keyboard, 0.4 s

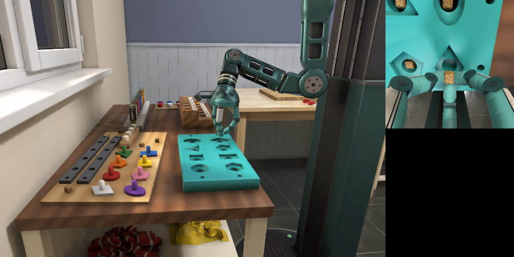R 107 286 861, -1 100 0, 42 1 91, 9, tips 0 -17 152, 12 7 152, -6 3 148. Base. Camera 1154, 0 31 95, 100 -1 0

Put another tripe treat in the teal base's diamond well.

> f10 x9 thumb 0 1 0 index 1 -1 0
